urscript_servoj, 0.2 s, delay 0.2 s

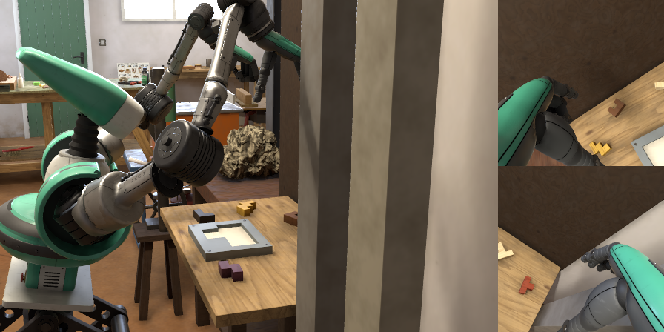R joints 139 43 -65 78 -95 115 -146, 479 -244 434, 0 0 -100, 100 0 0, 96, tips 15 -12 123, 21 106 124, 4 106 125, -13 107 122, -28 104 102. L joints 130 33 -58 81 78 -115 44, 504 158 402, 0 0 -100, -100 0 0, 72, tips 15 12 123, 15 -105 124, 6 -44 76, -10 -40 72, -22 -38 65. Torso joints 179. Base. Camera 53 -1394 584, 28 93 -24, 96 -29 0
servoj([2.4331, 0.7535, -1.1304, 1.3641, -1.6622, 2.0045, -2.5512]) # right
rq_move(0) # right
set_thumb([0.015, -0.012, 0.123]) # right
set_index([0.021, 0.106, 0.124]) # right
set_middle([0.004, 0.106, 0.125]) # right
set_ring([-0.013, 0.107, 0.122]) # right
set_little([-0.028, 0.104, 0.102]) # right
servoj([2.2741, 0.5743, -1.0193, 1.4184, 1.3547, -2.0060, 0.7593]) # left
rq_move(65) # left
set_thumb([0.015, 0.012, 0.123]) # left
set_index([0.015, -0.105, 0.124]) # left
set_middle([0.006, -0.044, 0.076]) # left
set_ring([-0.010, -0.040, 0.072]) # left
set_little([-0.022, -0.038, 0.065]) # left
set_torso([0.179])
set_base([0.000, 0.000, 0.0000])

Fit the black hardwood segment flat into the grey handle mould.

servoj([2.4332, 0.7527, -1.1304, 1.3650, -1.6621, 2.0048, -2.5499]) # right
servoj([2.2754, 0.6208, -1.0588, 1.4851, 1.3793, -1.9951, 0.8231]) # left
rq_move(86) # left
set_thumb([0.015, 0.006, 0.124]) # left
set_index([0.015, -0.100, 0.125]) # left
set_middle([0.006, -0.044, 0.075]) # left
set_ring([-0.010, -0.041, 0.066]) # left
set_little([-0.021, -0.039, 0.060]) # left
set_base([0.000, 0.000, 0.0001])
